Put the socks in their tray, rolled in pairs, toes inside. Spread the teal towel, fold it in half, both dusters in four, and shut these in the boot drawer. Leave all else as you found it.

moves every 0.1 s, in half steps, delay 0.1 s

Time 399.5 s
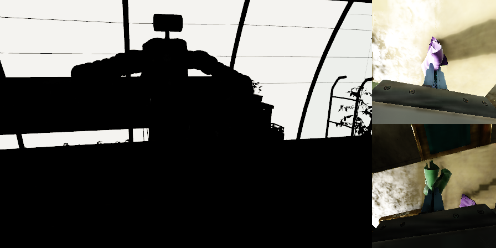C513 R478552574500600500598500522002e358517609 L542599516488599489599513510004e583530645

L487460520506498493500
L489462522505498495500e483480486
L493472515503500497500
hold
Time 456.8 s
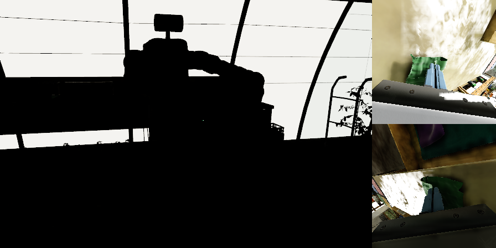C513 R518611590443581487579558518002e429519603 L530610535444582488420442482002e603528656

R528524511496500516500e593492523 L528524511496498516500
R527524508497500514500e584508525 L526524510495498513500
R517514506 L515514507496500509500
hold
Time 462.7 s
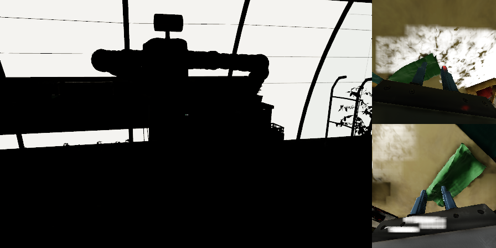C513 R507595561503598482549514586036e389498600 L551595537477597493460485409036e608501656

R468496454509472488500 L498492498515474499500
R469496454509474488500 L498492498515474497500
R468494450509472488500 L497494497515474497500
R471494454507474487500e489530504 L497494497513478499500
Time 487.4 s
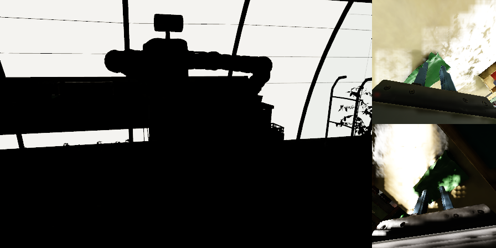C513 R519597578492592463535538586029e404499599 L548600543474595482437469429030e614503661

R477496450514480491500 L503488495516470500503
R474500445514480491504 L503488495516470500500
R474496443516480491500e470522504 L502488490516472500500
R473496438517480489500e472520504 L502490492516472500500
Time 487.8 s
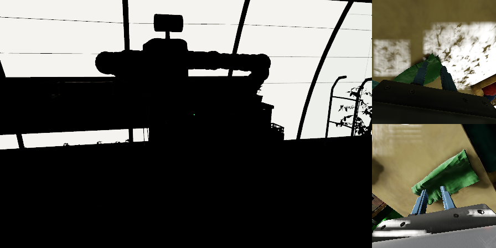C513 R513597565504597475522523595033e391502600 L550598541478597489457480412033e609500657

R474496435515480489500e481528504 L502490492515470499500
R471498430515478489500e487532503 L504492491515468499500
R471496428516478491503 L501490488515470499503
R470494423516480491500 L500494490516470500500
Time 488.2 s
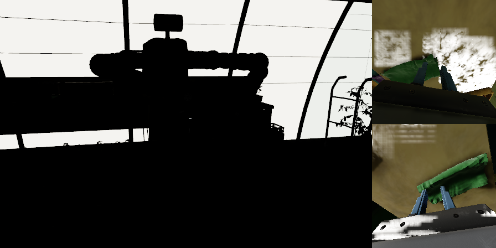C513 R507597551514598488508511599036e385505601 L551597538479598495477490403033e605499654

R470496423516480491500 L502492490516470502500e452516467
R475498439512484492500 L502494492512478501500e457518472
R488496471 L501494496504488499500
hold
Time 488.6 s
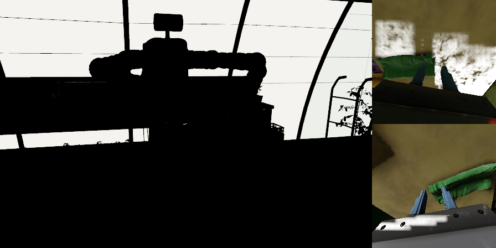C513 R503596537520598500496500600036e386509601 L551596536479598501495500400036e601499651

R499492504498500500500 L501492504500500500500
L501496504
hold
R513508497502496500500 L487510503502496500503
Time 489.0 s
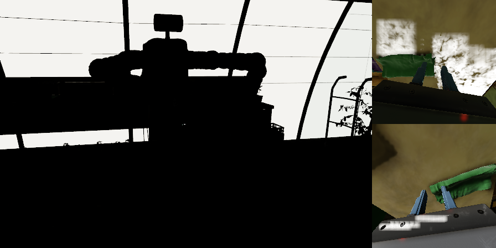C513 R502596536521598501496500600036e385510601 L551596536479598501496500400036e601499651

R537528490504490501500 L468530507504486501500
R552542487506486501500 L457546509506478499504
R550544487506484501500 L459546509506476499500e455538473
R543540493506484501503 L463542510506476499500e455536473
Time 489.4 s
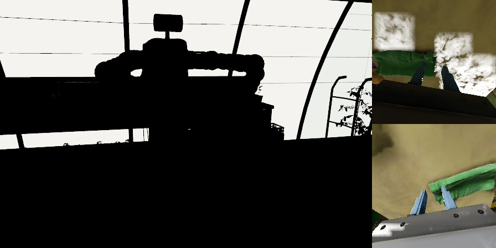C513 R510603534520598506488496599036e399517601 L545603537479598502507504400040e597503648

R529534498506486501500 L470536507506478501500e458536478
R520532503504488499500 L476532507504482501500e458540476
R512532503 L483530502502490500503e461546481
R509528504 L487526501
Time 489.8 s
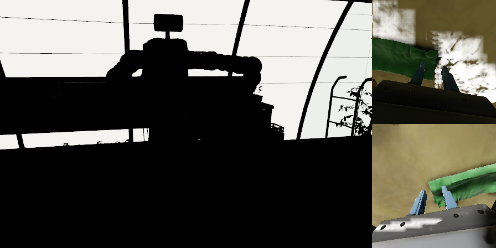C513 R516611533519598512478492597039e408522602 L539612538478597503522508403043e594507646

R505528505 L489526502
R503522503 L494520501
R501518504 L495518503
R499516504 L497514503
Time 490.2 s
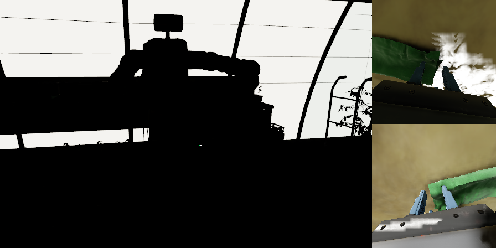C513 R518618533519598512478492597039e411526602 L538618538478597503522508403043e592511646

R499516504e537520507 L497514503
R499514504 L498512502
R498508502 L500510502
R498508502 L500506502
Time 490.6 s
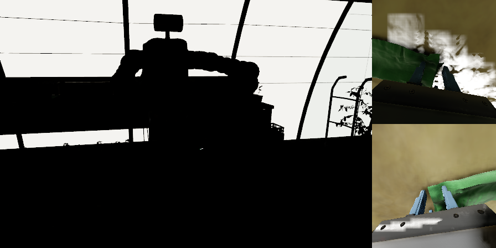C513 R518621534519598512478493597039e412527603 L537621538478597503522508403043e591513645

hold
hold
L499500504498500498497
R498500502498500500496 L499500506498500498492
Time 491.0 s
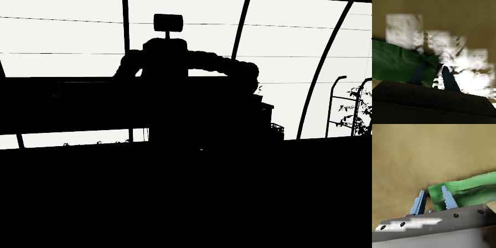C513 R518622534519598511478493597039e412528603 L537622538478597502522507403043e591513646

R497500503
R497500505500500500494 L498498508502500500495
R496500507502500500500 L498498510
R498500510504500501495 L495498511502500500494
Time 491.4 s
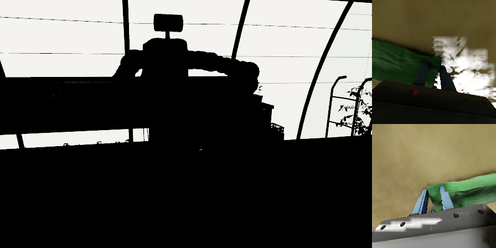C513 R518622534519598510478494597030e411527603 L537622538479598502522507403030e592513646

R497500512 L495498511
R497500512504500501494 L496498509504502501495
R497500512504498501500 L498498510e474518488
R498500510506498501495 L498498508504500501495
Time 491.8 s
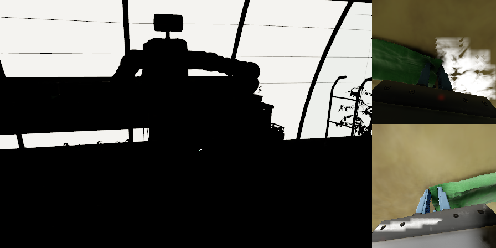C513 R518622535518598512478492597020e411528603 L537622540478597504522509403020e592513646

R497500512 L496498509504500501500
R498500510504500501493 L496500507504500501493
R495500511502500500492 L496498509502500500493
R495500511 L498498510
